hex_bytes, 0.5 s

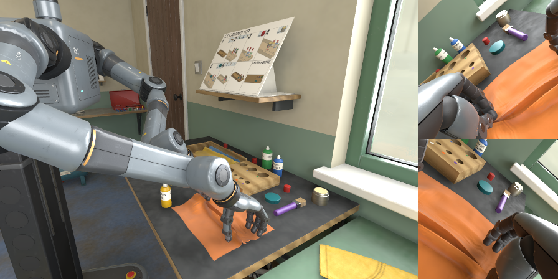R 77 396 490, -1 100 0, 85 1 53, 57, tips 17 10 124, 27 83 125, 6 83 124, -16 83 121. L -19 384 636, 0 100 1, -84 0 -54, 0, tips 17 -52 117, 24 -56 124, 6 -53 123, -13 -50 121. Camera 417, 0 29 96, 100 1 0

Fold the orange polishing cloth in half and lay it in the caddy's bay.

7F980184C80080080068C800800800800800800800800800800800800800800800800800800FFF800800800800800800800800800800800800
